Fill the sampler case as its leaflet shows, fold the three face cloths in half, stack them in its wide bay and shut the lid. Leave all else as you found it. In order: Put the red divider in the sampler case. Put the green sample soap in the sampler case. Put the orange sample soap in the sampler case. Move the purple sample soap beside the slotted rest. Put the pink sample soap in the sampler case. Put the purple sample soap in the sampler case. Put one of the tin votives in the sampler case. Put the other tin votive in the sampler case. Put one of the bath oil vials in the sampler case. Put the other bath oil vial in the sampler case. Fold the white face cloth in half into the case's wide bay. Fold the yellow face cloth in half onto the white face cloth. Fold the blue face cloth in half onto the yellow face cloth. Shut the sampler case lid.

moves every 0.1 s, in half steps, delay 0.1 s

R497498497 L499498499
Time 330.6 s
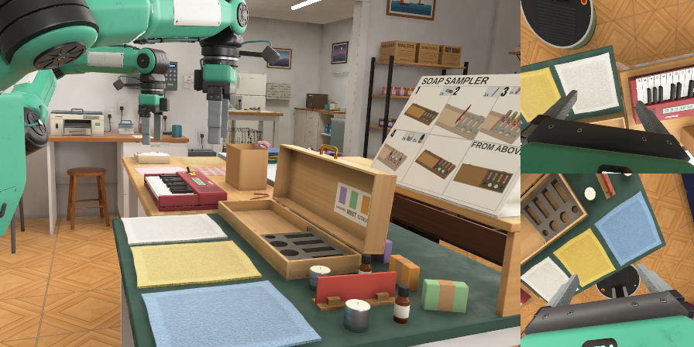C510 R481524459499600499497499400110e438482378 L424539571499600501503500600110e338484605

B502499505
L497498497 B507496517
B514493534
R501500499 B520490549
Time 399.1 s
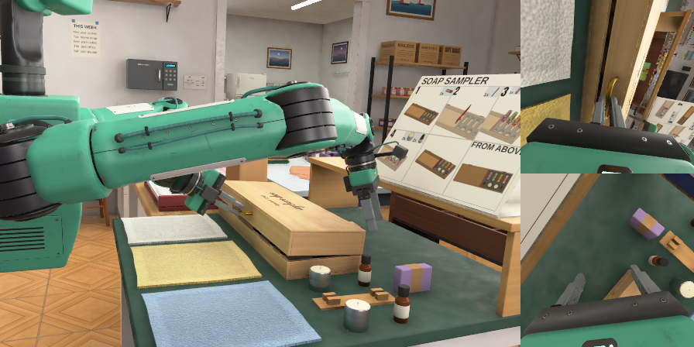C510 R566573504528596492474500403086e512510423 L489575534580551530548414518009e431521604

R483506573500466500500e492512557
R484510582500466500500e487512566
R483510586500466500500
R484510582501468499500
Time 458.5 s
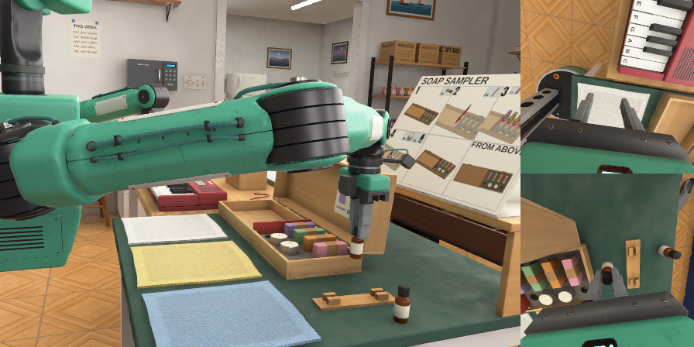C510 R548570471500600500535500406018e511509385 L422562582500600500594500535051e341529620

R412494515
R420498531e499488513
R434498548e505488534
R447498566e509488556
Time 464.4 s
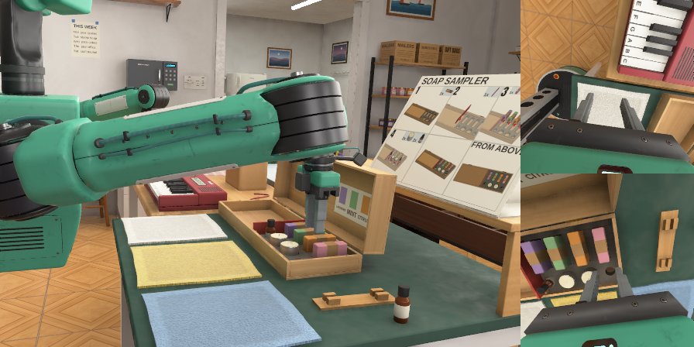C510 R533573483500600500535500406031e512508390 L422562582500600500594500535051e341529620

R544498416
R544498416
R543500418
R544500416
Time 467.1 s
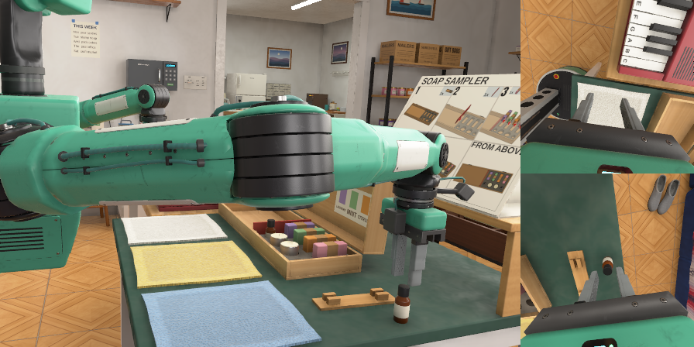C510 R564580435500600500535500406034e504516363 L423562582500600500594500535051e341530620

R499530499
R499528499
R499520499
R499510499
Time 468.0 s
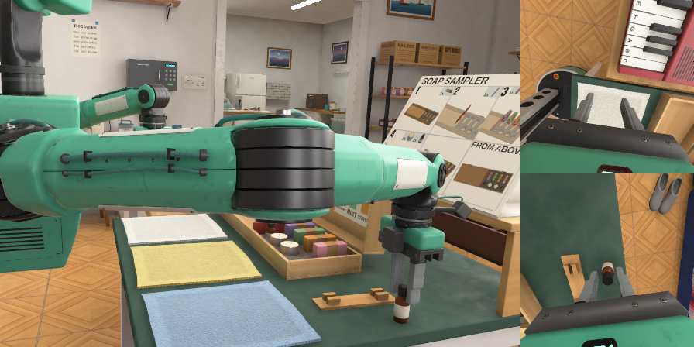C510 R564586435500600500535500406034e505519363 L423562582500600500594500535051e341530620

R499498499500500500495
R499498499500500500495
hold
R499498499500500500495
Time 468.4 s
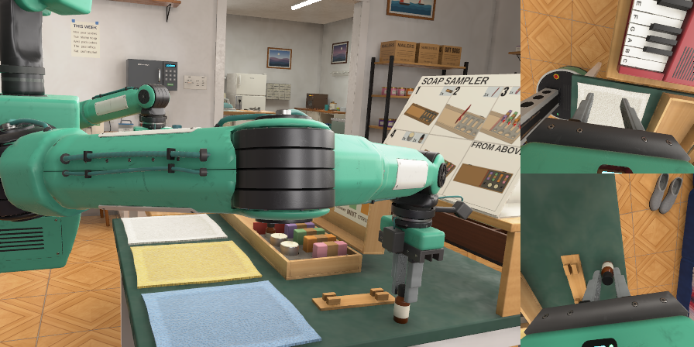C510 R564586435500600500535500406024e505519363 L423562582500600500594500535051e341530620

hold
R499500499500500500495
hold
R499500499501500499495
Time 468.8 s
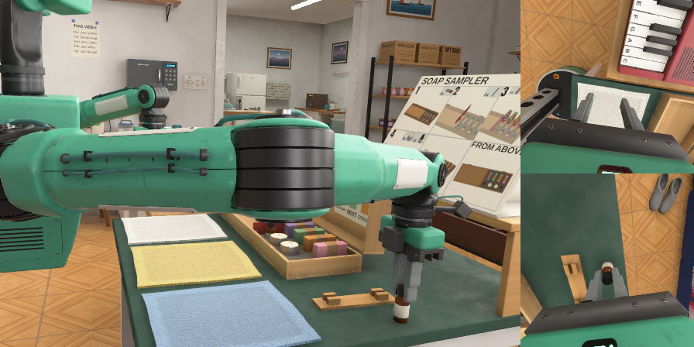C510 R564585435500600500535500406018e505519363 L423562582500600500594500535051e341530620

hold
R499500499500500500500
hold
hold
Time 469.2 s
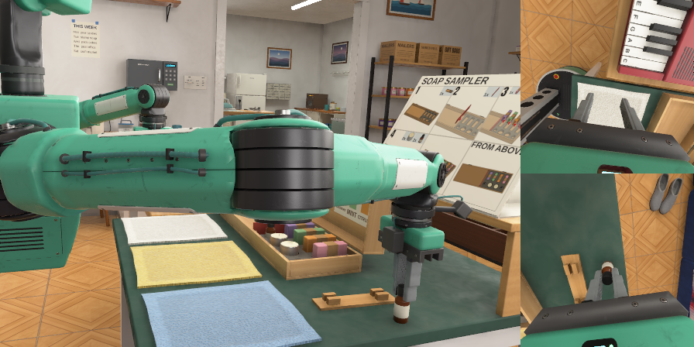C510 R564585435500600500535500406018e505519363 L423562582500600500594500535051e341530620

R499490499
R497478500
R493460502
R489448504e499476504
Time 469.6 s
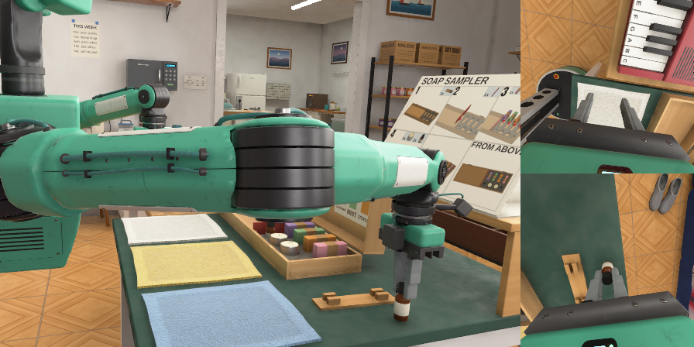C510 R564583435500600500535500406018e504517363 L423562582500600500594500535051e341530620

R482446514
R473454527
R460472545
R450486560
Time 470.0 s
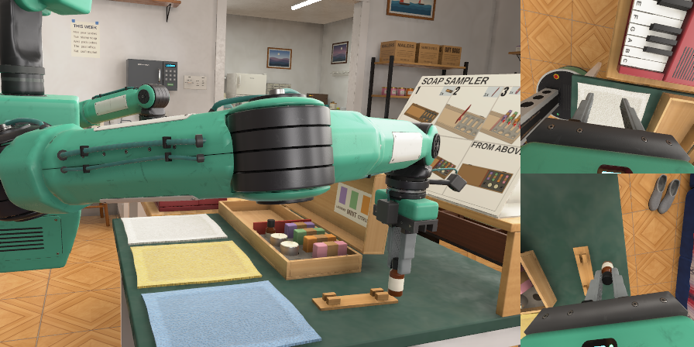C510 R560573439500600500535500406018e504513364 L423562582500600500594500535051e341530620

R445494569
R442496572e514486536
R439498572
R439496572
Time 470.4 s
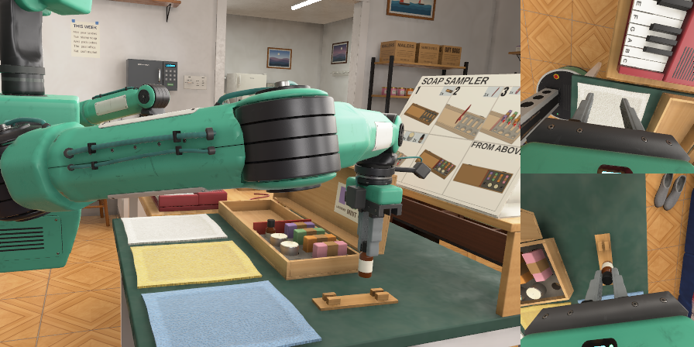C510 R548572454500600500535500406018e507510371 L423562582500600500594500535051e341529620

R441496573
R442498572
R442498572e513488552
R445500569e512486556
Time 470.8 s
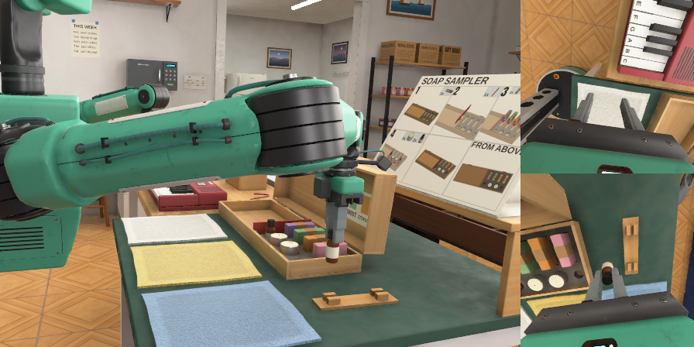C510 R535571470500600500535500406018e510508381 L423562582500600500594500535051e341530620

R450504563
R459512552
R474520536
R487522518
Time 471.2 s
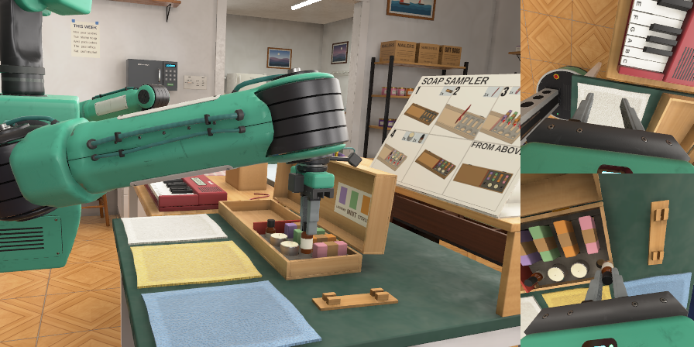C510 R525573482500600500535500406018e512508391 L423562582500600500594500535051e341530620

R493518505
R497512500
hold
hold
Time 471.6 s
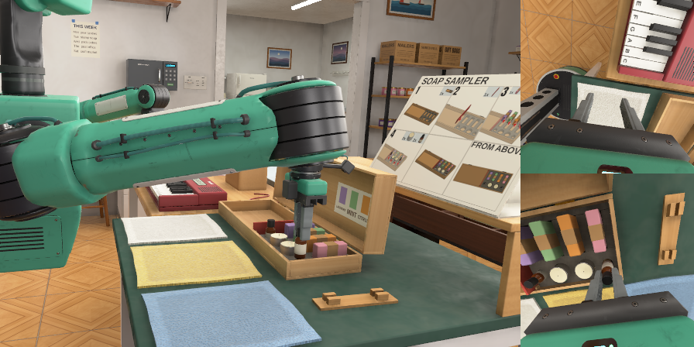C510 R524577484500600500535500406018e512509392 L423562582500600500594500535051e341530620

hold
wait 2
R500498494
hold
hold
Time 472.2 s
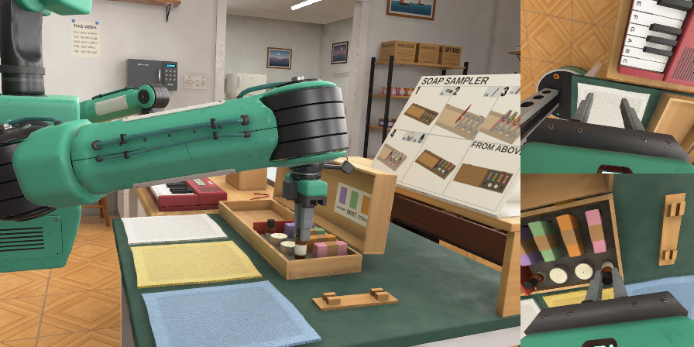C510 R524577484500600500535500406018e512509392 L423562582500600500594500535051e341530620

hold
R499502499
R499506499
R499512499
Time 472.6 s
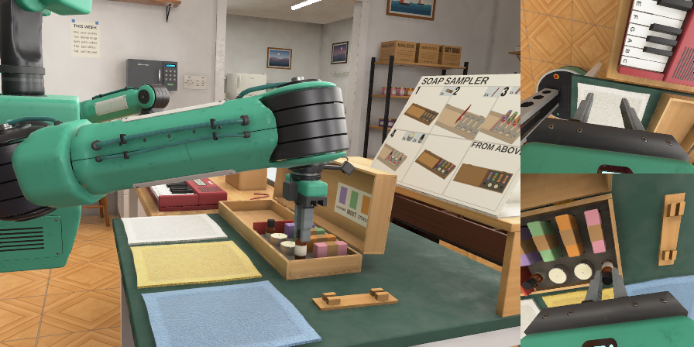C510 R524578484500600500535500406018e512510392 L423562582500600500594500535051e341530620

R499514499
R499516499
R499514499
R500514497
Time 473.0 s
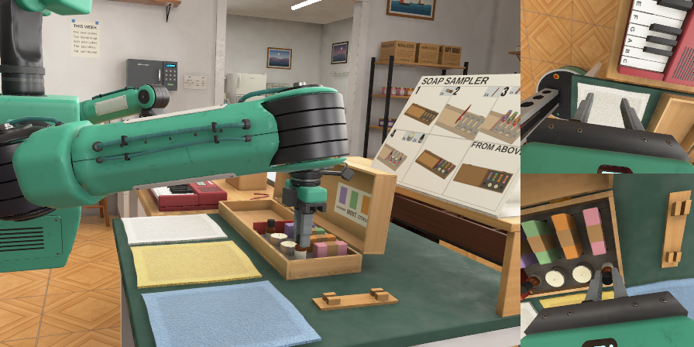C510 R524582484500600500535500406018e513512392 L423562582500600500594500535051e341530620

R500514497
R500512497
R499506499
R499502499
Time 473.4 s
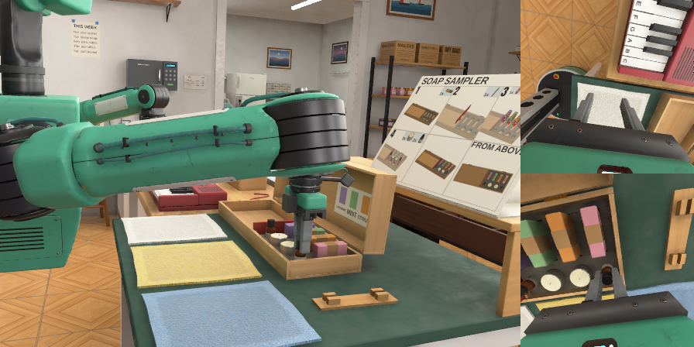C510 R524584484500600500535500406018e513513392 L423562582500600500594500535051e341530620

hold
hold
R499502499500500500510
hold
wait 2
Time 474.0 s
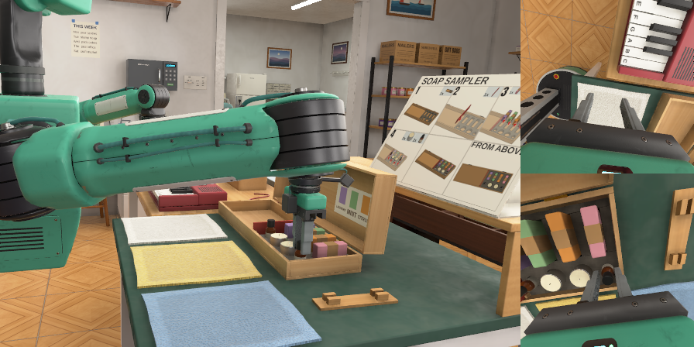C510 R524584484500600500535500406028e513513393 L423563582500600500594500535051e341530620

R498498496
hold
hold
hold
R499488499 L501502496
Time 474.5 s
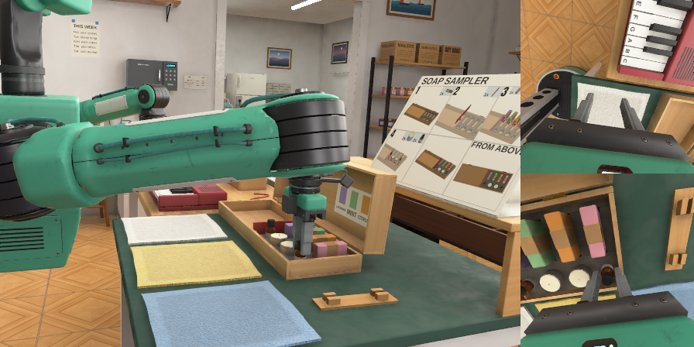C510 R524584484500600500535500406028e513513392 L423562582500600500594500535051e341530620

R499476499 L502504494
R499462499e496478499 L504510493
R494452500500504500503e494472500 L506514490
R483454507500510500500 L509518490
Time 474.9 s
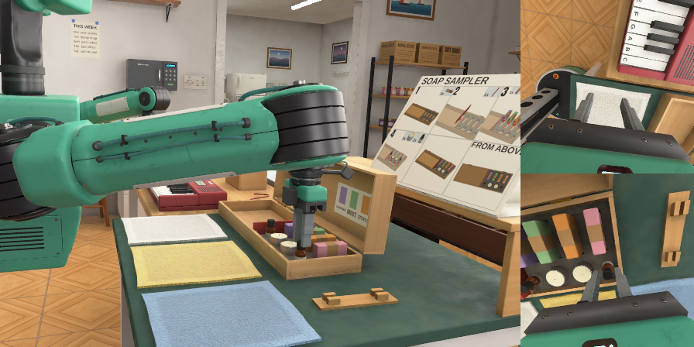C510 R524577484500600500534500406030e512509392 L424565581500600500594500535051e342529620

R471466515500518500503 L509518490
R459482522501526501500 L511518488
R451492529501532501503 L511520488
R447498530500536500500 L509520490
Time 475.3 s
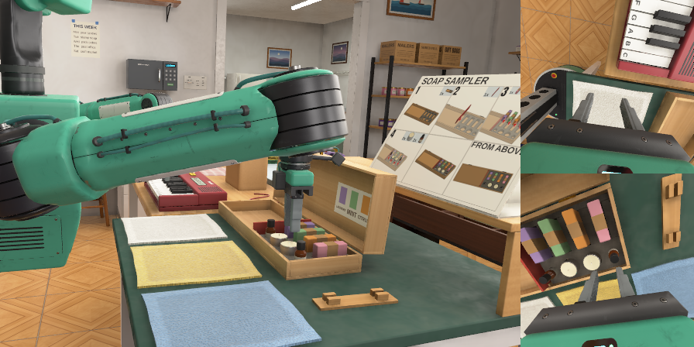C510 R515573490500600500513500401036e512505396 L426570579500600500594500535051e345529621

R445498532500536500503 L509518490
R444498533500536500500 L509518490
R445498532501536501503e497482540 L511518488500500500503
R445500529501536501500 L511520488
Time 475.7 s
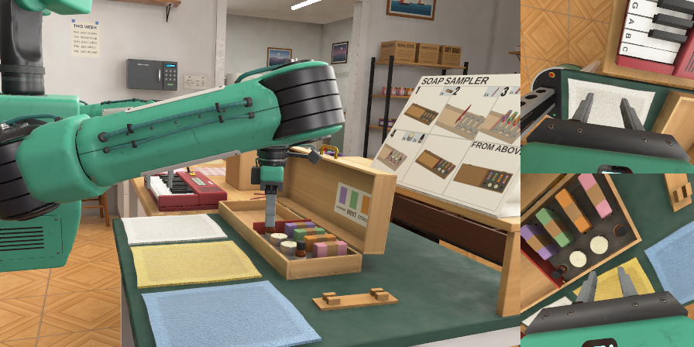C510 R504573496500600500489500401042e512502404 L428574577500600500594500535054e348528622

R445498529500536500504 L511520488
R445498532500536500500 L509518490
R445498532501536501503 L509518490
R447500530503536500500 L511518488
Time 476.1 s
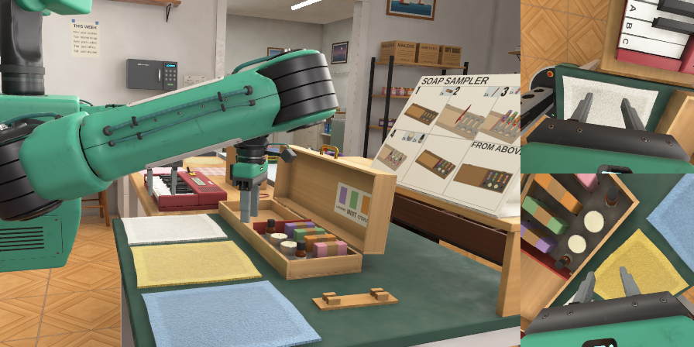C510 R493573503500600500463500407049e510499413 L431579576500600500594500535054e351528623

R447498530503536500503 L511520488e516492503
R445498532500536500500 L509520490
R445500532500536500500 L509518490
R444504533501536501500e485484553 L509518490
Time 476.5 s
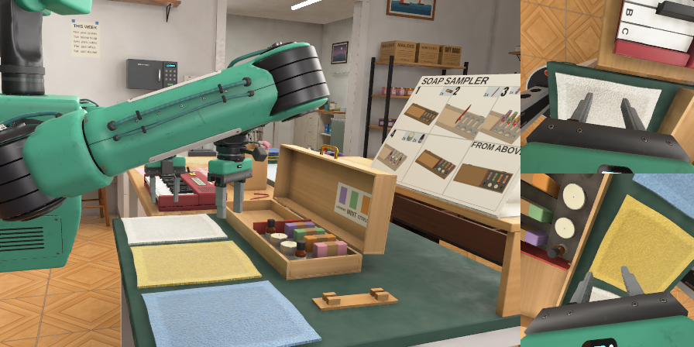C510 R481573510501600500440500420052e508495424 L433583574499600500594501535054e355527623

R441508536501534501500e482484556 L509516490
R437516541500534500500 L507510493
R435528544500534500503 L502506494
R432534547501534501500
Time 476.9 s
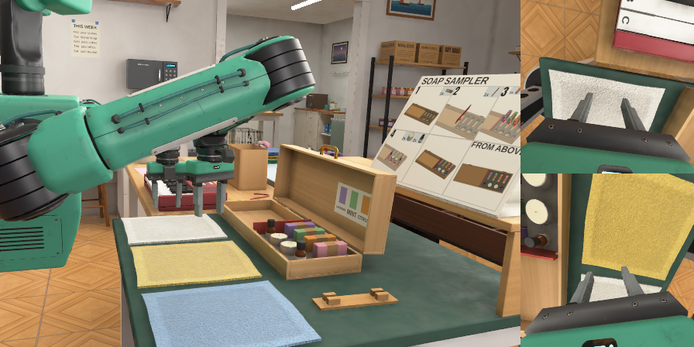C510 R468577519500600500421500438055e503493438 L435586572500600500594500535054e358527624

R431536548501534501500
R434534548503532500500
R439530545501528499500 L500498497
R454522531500522500500
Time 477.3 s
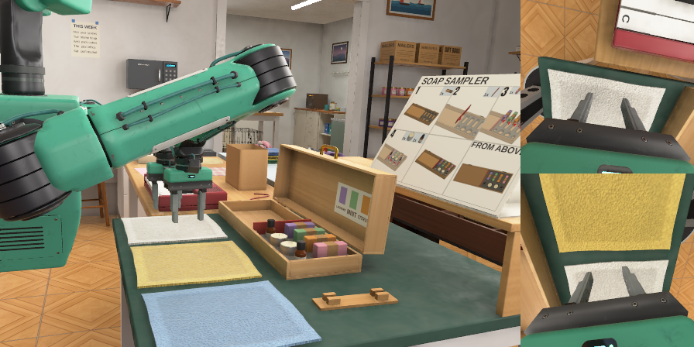C510 R452585531501600500408500460055e497495454 L435586572500600500594500535054e358527624

R470514519501514501500
R486506507501506501500
hold
hold
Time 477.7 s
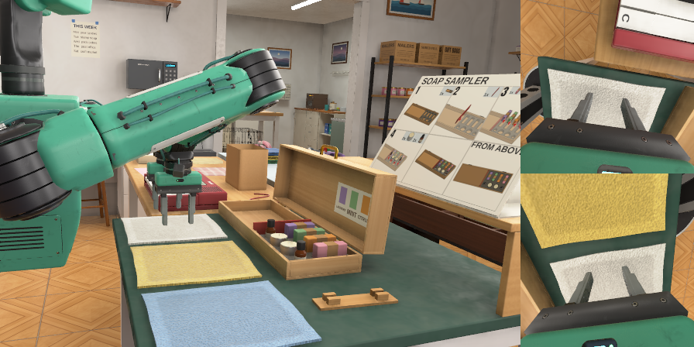C510 R450586532500600500406500465055e495496458 L435586572500600500594500535054e359527624

R499504499 L499504499
R499512499 L497510497
R497522497 L497520497
R497528497e498510511 L497526497
R497528497 L497526497
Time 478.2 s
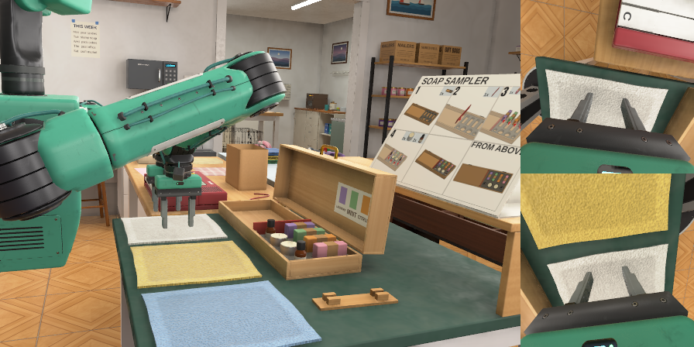C510 R449590532500600500406500465055e494498460 L435590572500600500594500535054e358528624

R499522499 L497522497
R500516497 L497516497
R500510497 L500510497
R500508497 L499506499
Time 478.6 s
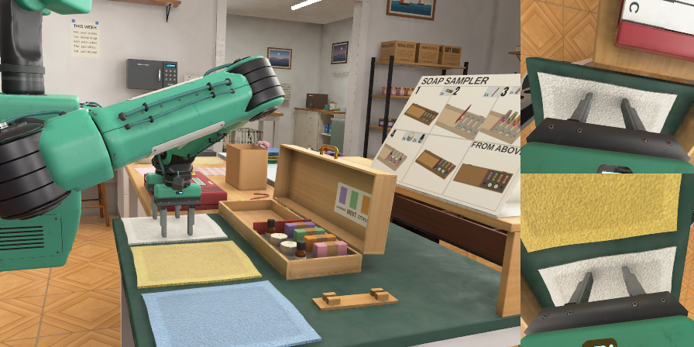C510 R449595532500600500407500464055e494499461 L434594572500600500594500535054e359529624

R500506497500500500497 L499504499
R500506497500500500509
hold
hold
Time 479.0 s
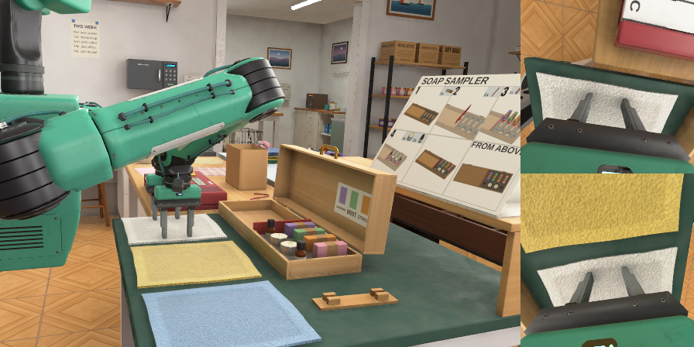C510 R449595532500600500407500464054e495500461 L434595572500600500594500535054e359529624

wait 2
R500504497500500500494 L500504497500500500495
hold
R500504497500500500492 L499502499500500500492
hold
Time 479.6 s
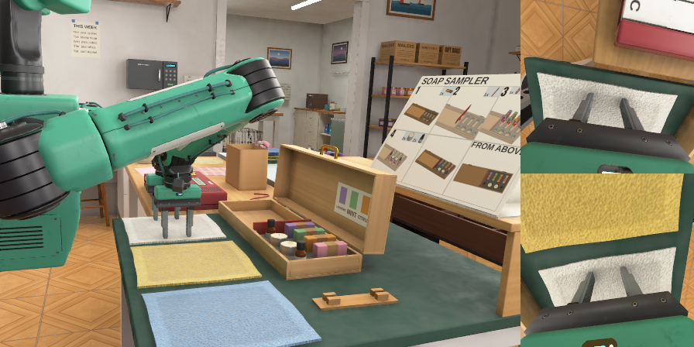C510 R449595532500600500407500464045e495500461 L434595572500600500594500535046e359529624

R500504497501500499497 L499504499500500500497
hold
hold
hold
R501504499499500499494 L499502499500500500493
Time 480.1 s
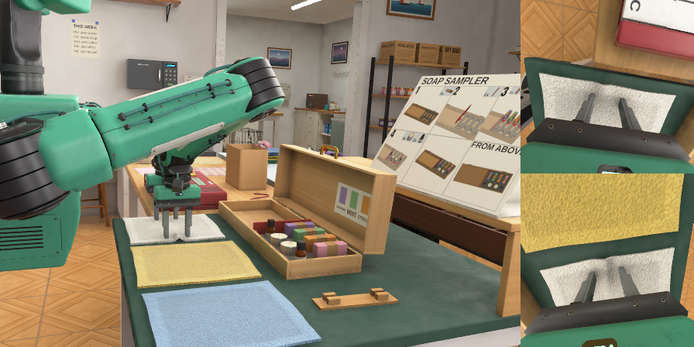C510 R449595532500600501407500464043e495499461 L434595572500600500594500535044e358529624

hold
hold
hold
R501504499500500500494 L499504499500500500494
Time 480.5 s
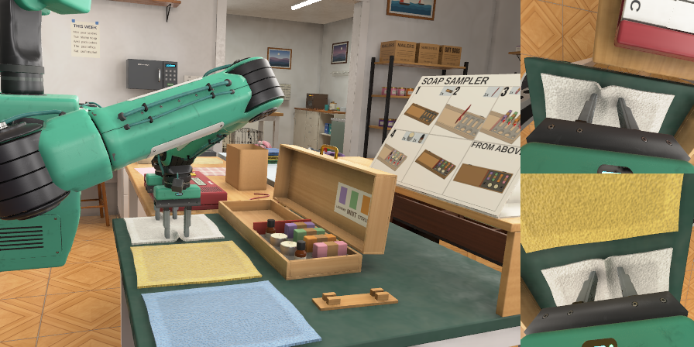C510 R449595532500600500407500464038e494499461 L434595572500600500594500535038e358529624

hold
hold
hold
R500504497500502500493 L499502499500498500493
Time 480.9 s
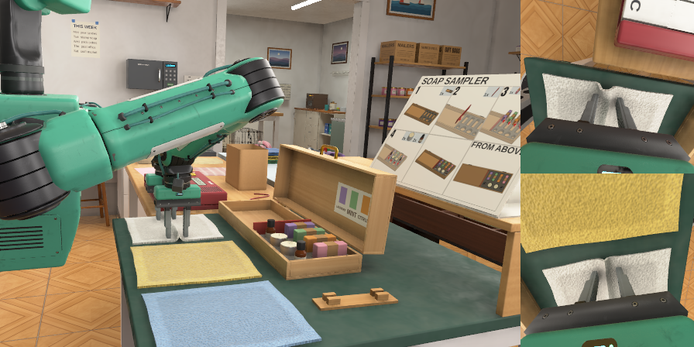C510 R449595532500600500407500464033e494500461 L434595572500600500594500535033e358529624

hold
hold
hold
R500504497501500499494 L499504499501500501494
hold
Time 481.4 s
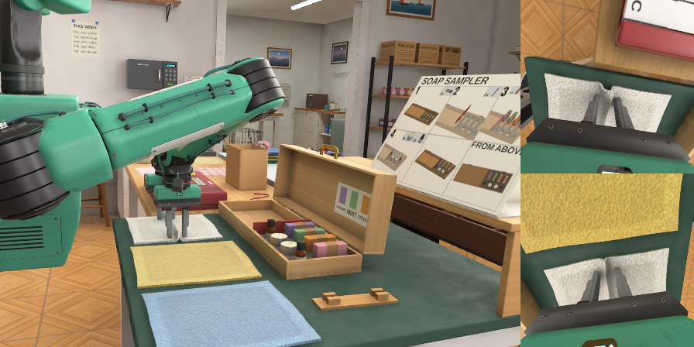C510 R449595532500600500406500465022e494499461 L434595572500600500594500535022e358529624

R501504499500500500500
hold
R501504499500500500493 L499502499500500500493
hold
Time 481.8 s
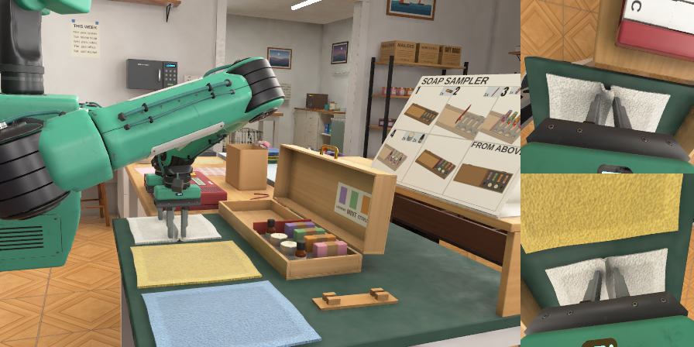C510 R449595532500600500406500465016e494500461 L434595572500600500594500535016e359529624

hold
hold
R500504497500500500493 L499504499500500500493
hold
R500504497500500500496 L499502499500500500496
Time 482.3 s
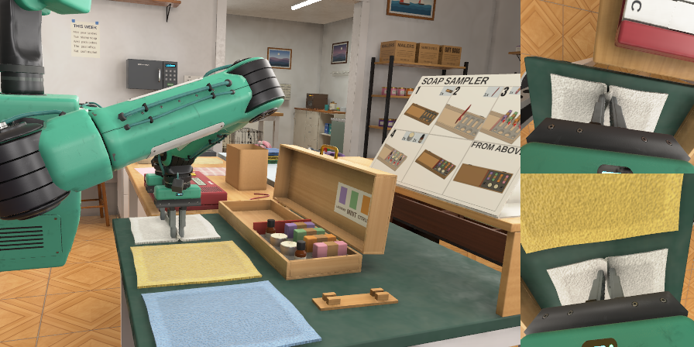C510 R449595532500600500406500465010e495500461 L434595572500600500594500535010e358529624

hold
R500504497500500500497 L499504499500502500497
hold
hold
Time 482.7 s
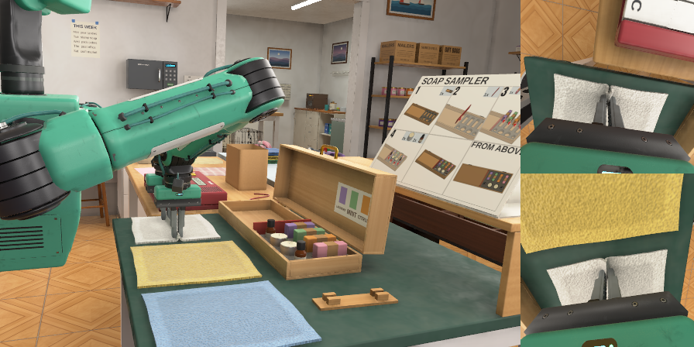C510 R449595532500600500406500465004e495500461 L434595572500600500594500535005e358529624

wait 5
R500498497 L499498499
R500492497 L499492499
R500484497 L499482499
R497472497 L499472499
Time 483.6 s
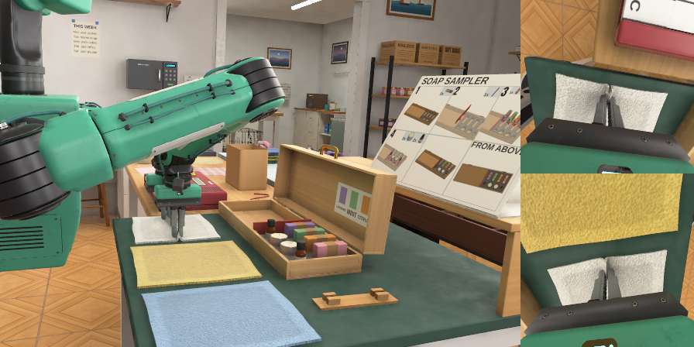C510 R450594532500600500406500465004e495499460 L434594572500600499594500535005e358529624

R497464497 L499464499
R500462497 L499462499
R503460497 L500458497
R501454496 L501454499
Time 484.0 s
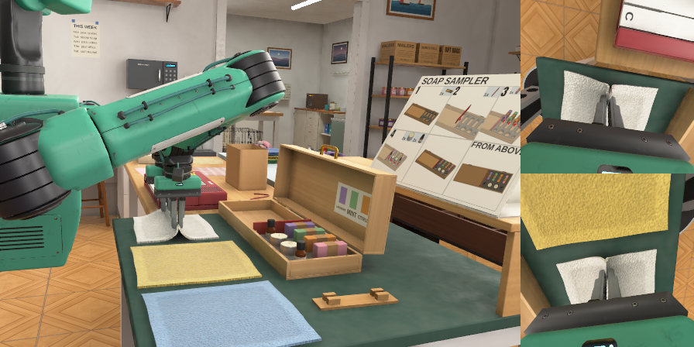C510 R450586532500600500406500465004e494495458 L434585572500600500594500535005e357527624

R501452496 L503452497
R501450499 L503450497
R503450497 L501450499
R503450497 L501450499
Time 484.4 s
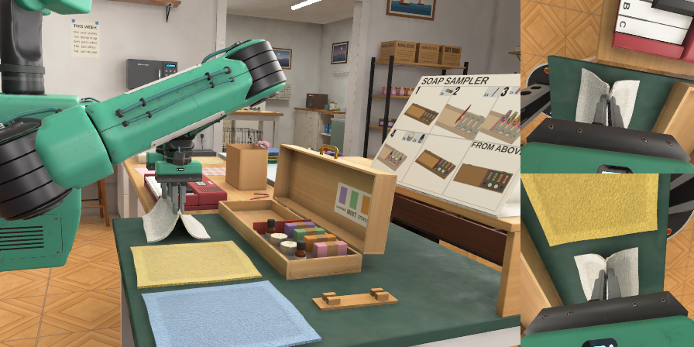C510 R450577532500600500406500465004e494490455 L435576572500600500594500535005e358525624

R504452498500500497500 L504450498501500499500
R508452499501500496500 L508452499
R516454500502500494500 L514454502502500494500e510480498
R520456502502500491500e488472489 L521456503504500493500
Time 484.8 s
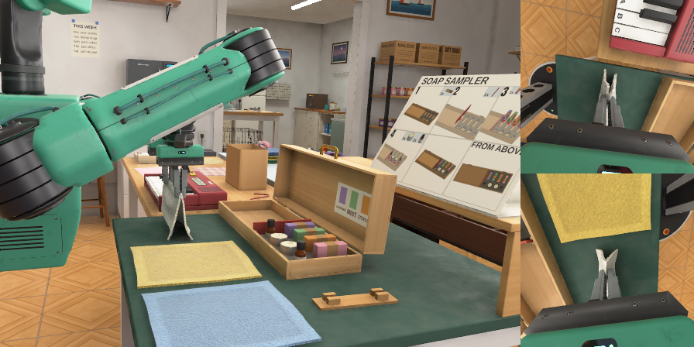C510 R452566533502600501406502465004e493486452 L437566572501600500594499535005e360522624

R521458503504500490500e487470491 L521456503504500490500
R521460503504500490500 L520460504504500490500
R517470502 L516470503504500493500
R510480501501500496500 L511482499
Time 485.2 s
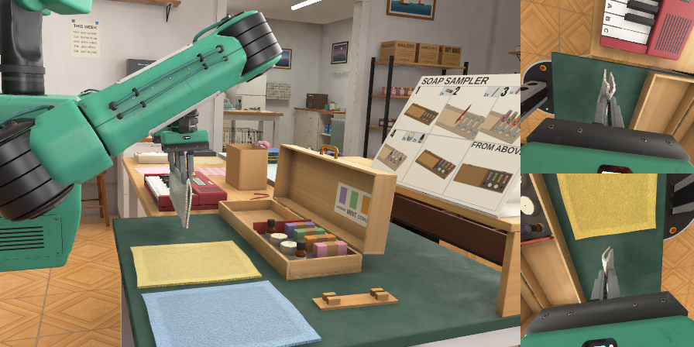C510 R456558534508600503407508465004e491480450 L441557574508600503593492535005e362519623

R504490498 L506490500501500499500
hold
hold
hold
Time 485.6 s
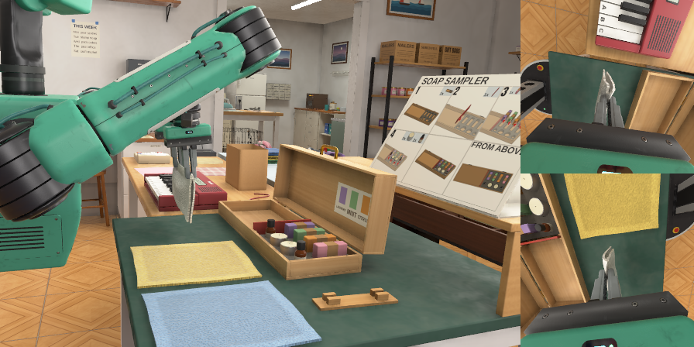C510 R457556534509600503407509465004e491480450 L442556574509600503593491535005e363519623

hold
hold
hold
hold
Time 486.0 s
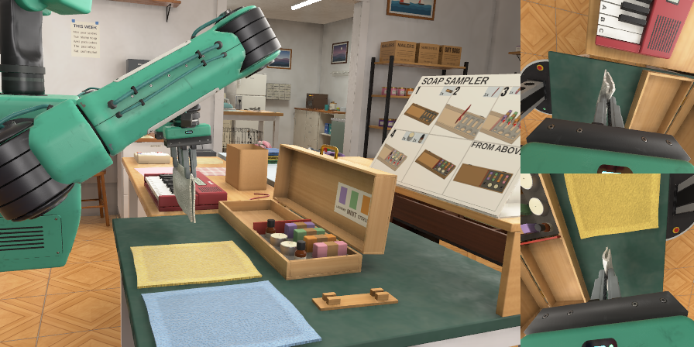C510 R457556534509600503407509465004e491480450 L442556574509600503593491535005e363519623

hold
hold
hold
hold
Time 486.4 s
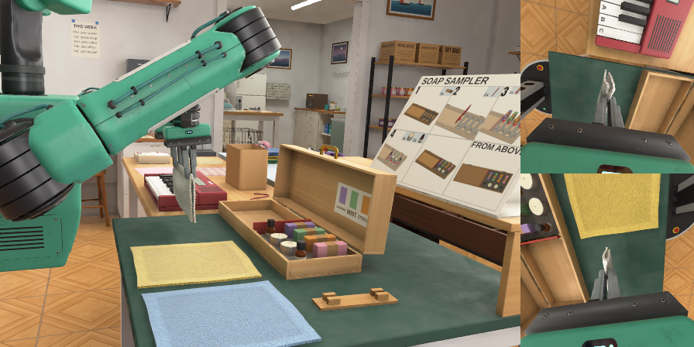C510 R457556534509600503407509465004e491480450 L442556574509600503593491535005e363519623

hold
hold
hold
hold
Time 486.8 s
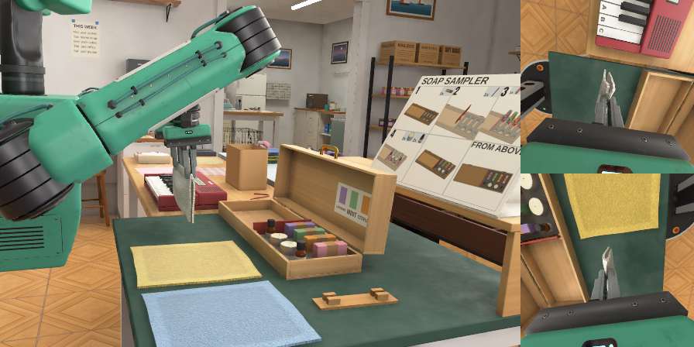C510 R457556534509600503407509465004e491480450 L442556574509600503593491535005e363519623

R500498497
hold
hold
hold
